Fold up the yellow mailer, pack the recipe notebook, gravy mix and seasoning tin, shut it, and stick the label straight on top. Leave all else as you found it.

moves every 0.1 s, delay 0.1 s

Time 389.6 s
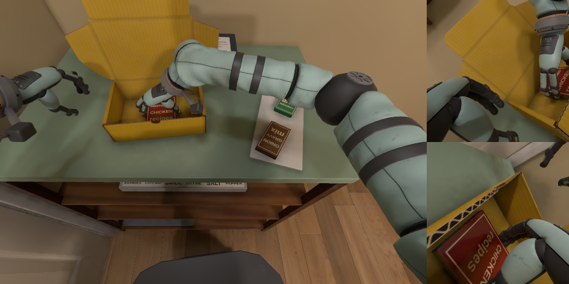C557 R463597341493596526401497485081t512489603i517584606m504584606e558554312 L429570323508594534480534408036t512485604i518436605m503437605e392594251

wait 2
Rt500507502i500496501m500497500
Rt500501500i500499500m500499500
Rt500499500i500501500m500501500
Rt500499500i500502500m500502500
Rt500499500i500502500m500503500
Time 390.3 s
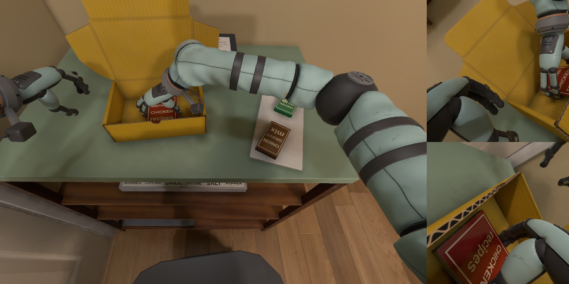C557 R463597341493596526401497485081t512487602i517585605m504584606e558554312 L429570323508594534480534408036t512485604i518436605m503437605e392594251

Rt500498499i500502499m500503500
Rt500494496i500507496m500509497
Rt500495497i500508496m500509496
Rt500498498
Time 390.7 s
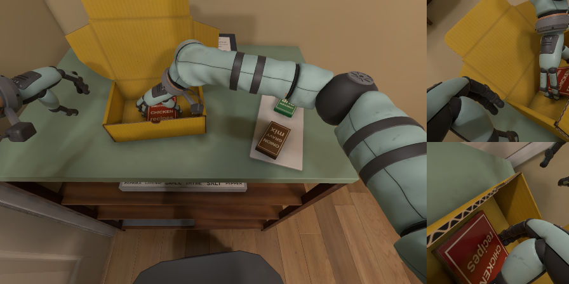C557 R463597341493596526401497485081t512483600i518590603m504591604e558554312 L429570323508594534480534408036t512485604i518436605m503437605e392594251

Rt502500500
R501498499
R501496499t501501500
hold
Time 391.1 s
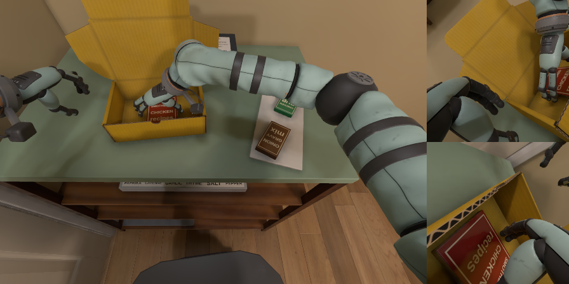C557 R463597341493596526401497485081t514483600i518594601m503596602e558554312 L429570323508594534480534408036t512485604i518436605m503437605e392594251

Rt499500500
Rt499500500
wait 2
R501497499 L501499499
R501494499
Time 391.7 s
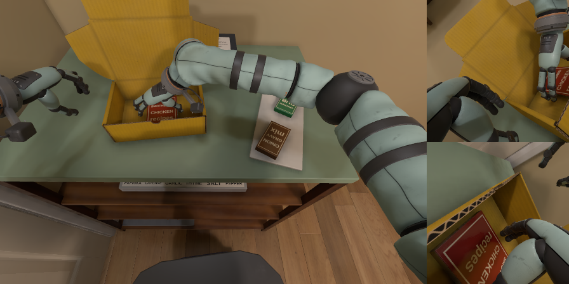C557 R463596341493596526401497485081t513484600i518594601m503596602e558553312 L429570323508594534480534408036t512485604i518436605m503437605e392594251

R501490498e498497496 L501499499e507500495
R502487498e497495493 L501499499e511498491
R502484498e496492492 Le513497488
R501484498e495491492 Le513497487
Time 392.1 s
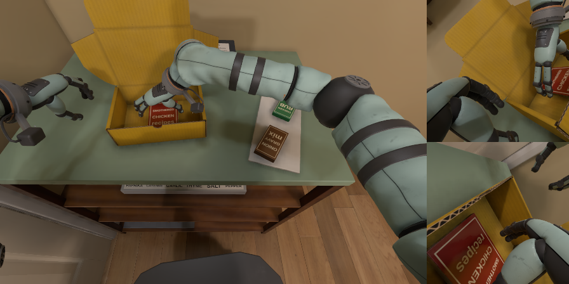C556 R463597344493596526401497485081t513484600i518594601m503596602e557556312 L428575325508594534480535408036t512485604i518436605m503437605e395598250

R501481499e494488491 Le514494486
R501480499e494486490 L501500500e514492485
R501480500e494484490 Le514491484
R501480499e494484491 Le513490485
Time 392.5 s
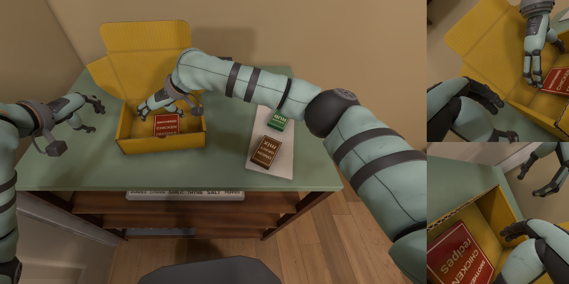C554 R462598348493596526401497485081t513484600i518594601m503596602e555560314 L427584330508594534480535408036t512485604i518436605m503437605e399605249

R501479499e494485491 Le512489486
R501481499e494486491 L501499499e511488486
R501482499e494486491 L501498499e510487487
R501484499e495488493 Le508488490
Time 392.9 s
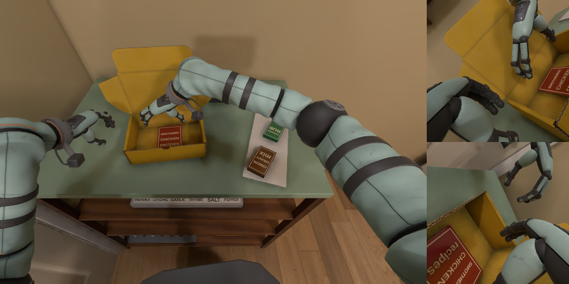C551 R461600353493596526401497485081t513484600i518594601m503596602e552563316 L427594335508594534480535408036t512485604i518436605m503437605e403610247

R501487499e495492494 Le506490492
R501490500e495495495 L501498499e505492495
R501492500e496497496 Le503494497
Re497501497
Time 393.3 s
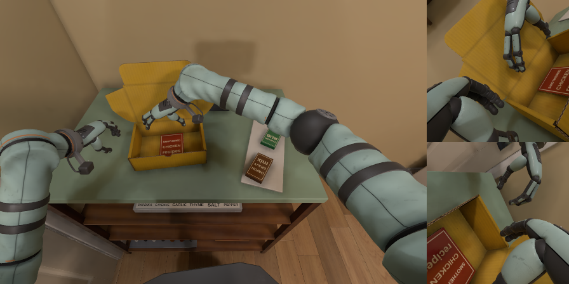C550 R461602356493596526401497485081t513484600i518594601m503596602e550565316 L426601338508594534480535408036t512485604i518436605m503437605e406613246

hold
hold
hold
R507497497500501500500t500504503i500495503m500495503
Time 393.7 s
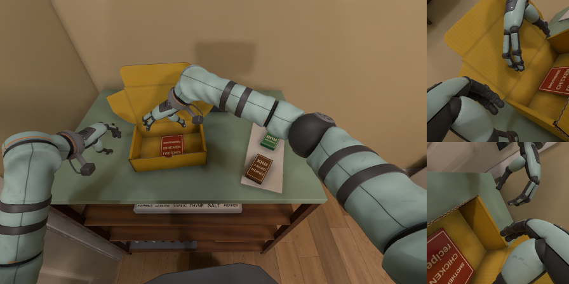C550 R461602357493596526401497485081t513484600i518594601m503596602e549566315 L426602338508594534480534408036t512485604i518436605m503437605e406612245

R516497494500504500500t499509505m500490504
R530498490500507500500t500505503i500494503m500495503
R542499487500510500500t500506502i500494502m500496501
R553499484500513500500t500502501i500497501
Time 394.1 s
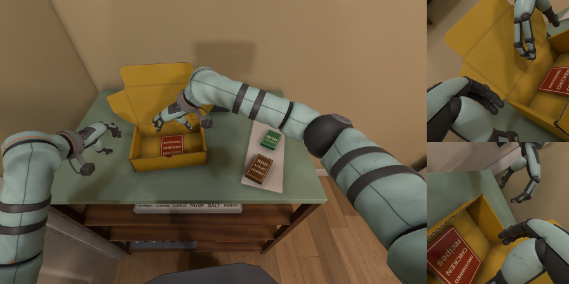C550 R473602353496596527400497495081t513490603i517588605m504589605e564567315 L426602338508594534480535408036t512485604i518436605m503437605e406612245

R560499481499515500500t500511503i500493502m500494500
R562499480499516500500t500499500i500499500m500499500
R561499481499516500500t500499500m500499500
R561499481499516500500t500497499m500501500
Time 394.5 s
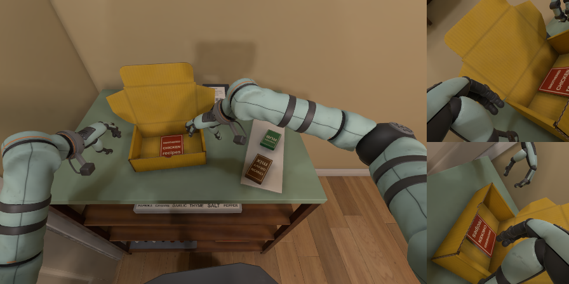C550 R499602346502596527402497518079t513493604i517584605m504586605e590567308 L426602338508594534480535408036t512485604i518436605m503437605e406612245

R561499481499516500500
R560501481499515500500
R558503482500514500500
R549509485500513499500
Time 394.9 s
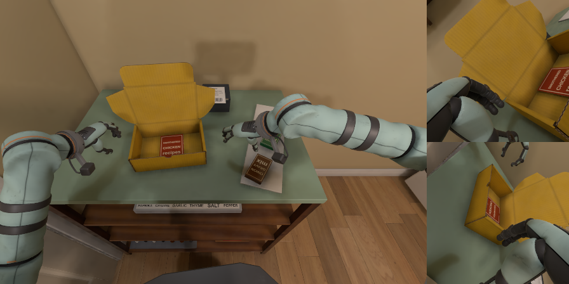C550 R522603339506596526408496538080t513493604i518585605m504586605e607563297 L426602338508594534480535408036t512485604i518436605m503437605e406612245

R537514488499510499500
R522518493499506500500
R511520497
R504516499500501499500
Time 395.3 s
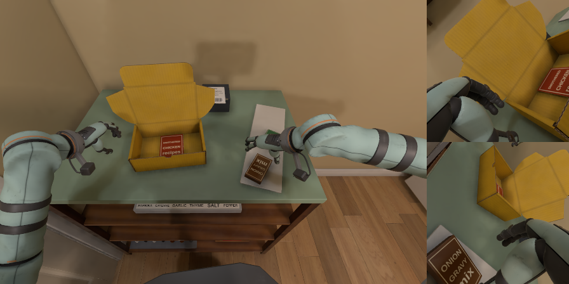C550 R536610336509597524413496549080t513493604i518585605m504586605e619561284 L426601338508594534480534408036t512485604i518436605m503437605e405612246

R501509499
R500503498
hold
hold
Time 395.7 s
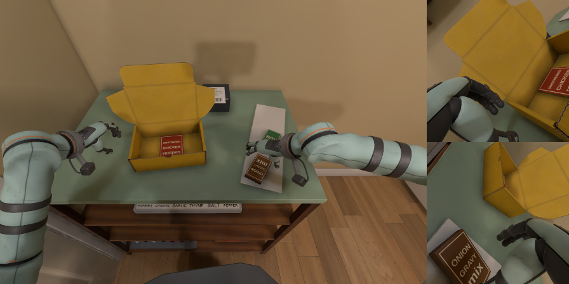C550 R537614335510597524413497550080t513493604i518585605m504586605e619564283 L426601338508594534480534408036t512485604i518436605m503437605e405612246

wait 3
R499499499
R498498499
hold
hold
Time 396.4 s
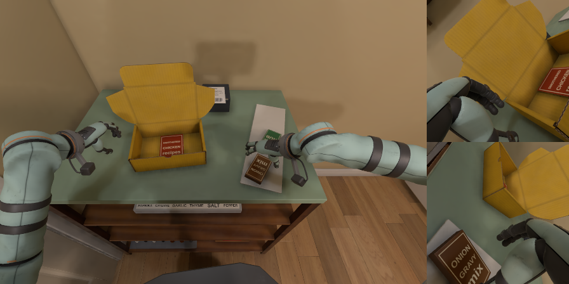C550 R536614335510597524413497550080t513493604i518585605m504586605e619564283 L426601338508594534480534408036t512485604i518436605m503437605e405612246

R500499499
hold
R500502499t500501500i500499500m500499500
R501507500500501500500
R501514500500502500500
R501519500500502500500
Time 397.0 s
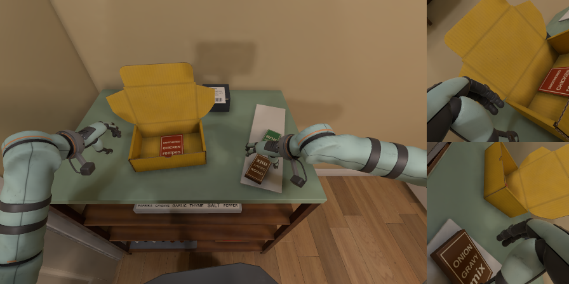C550 R537617336510597524414497550078t513494604i517584605m504585605e618567283 L426601338508594534480534408036t512485604i518436605m503437605e405612246

R501520500
R500516500
R500512499
R500508499
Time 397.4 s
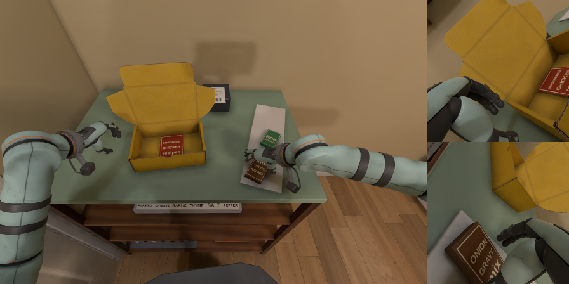C550 R537625336511597524414497552078t513494604i517584605m504585605e617571282 L426601338508594534480534408036t512485604i518436605m503437605e405612246

R500504499
hold
hold
hold
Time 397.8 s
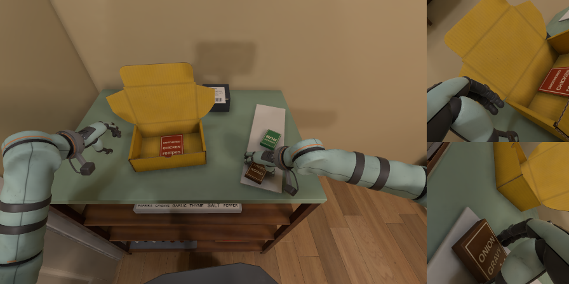C550 R537628336511597524414497552078t513494604i517584605m504585605e617573281 L426601338508594534480534408036t512485604i518436605m503437605e405612246

Rt500506500i500494500m500495500
hold
Rt500506500i500495500m500495500
Rt500506500i500495500m500495500
Rt500507500i500494500m500495500
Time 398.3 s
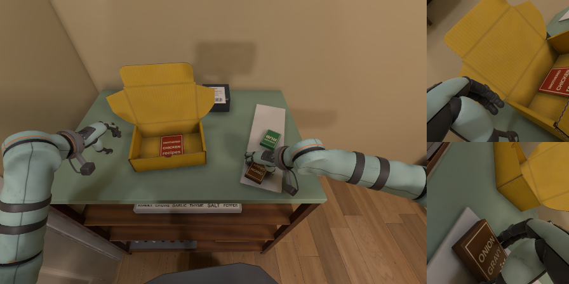C550 R537627336511597524414497552066t513500604i517578605m504580605e617573282 L426601338508594534480534408036t512485604i518436605m503437605e405612246

Rt500507500i500494500m500495500
Rt500506500i500494500m500495500
Rt500506500i500495500m500495500
Rt500501500i501500500m500495500
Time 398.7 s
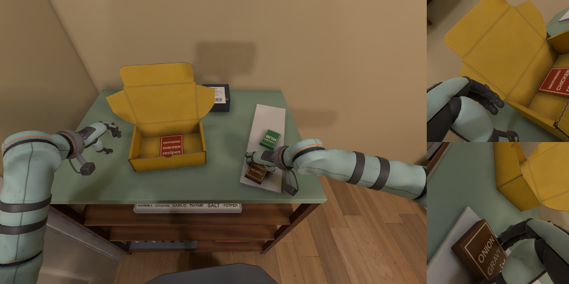C550 R537627336511597524414497552054t512506604i517572605m504573605e617573282 L426601338508594534480534408036t512485604i518436605m503437605e405612246

Rm500495500
Rt501504500i500498500m500499500
Rt501510500i500494500
Rt501511500m500499500
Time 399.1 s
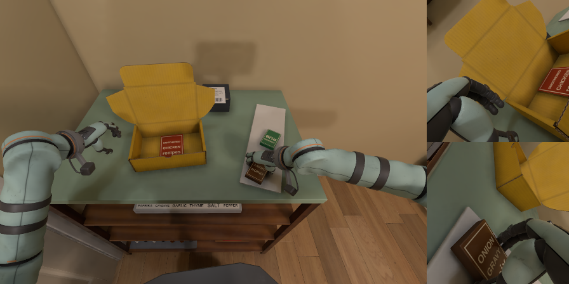C550 R537627336511597524414497552053t512506604i518571605m504572605e617573282 L426601338508594534480534408036t512485604i518436605m503437605e405612246

Ri500494500m500497499
R499498499
R500496499
R500491499m500497500
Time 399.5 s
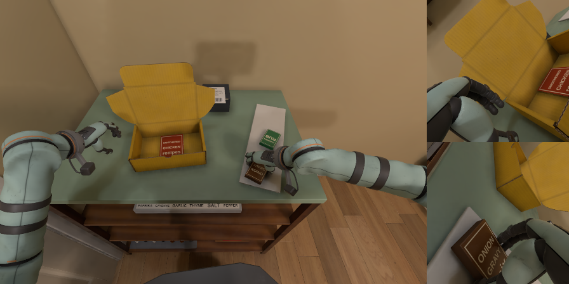C550 R537627336511597524414497552052t513507604i518571605m504571605e617572282 L426601338508594534480534408036t512485604i518436605m503437605e405612246

R500486499
R500481499
R500476499
R499476499
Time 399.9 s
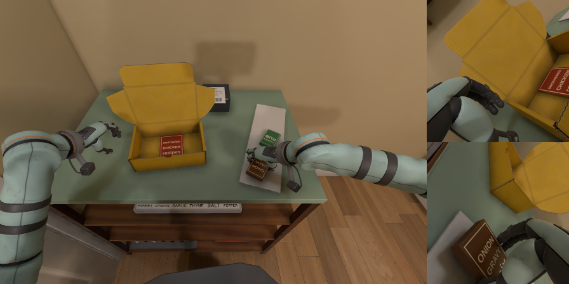C550 R537621336511597524414497552052t513507604i518571605m504571605e618569282 L426601338508594534480534408036t512485604i518436605m503437605e405612246

R499481499
R500488499
hold
hold
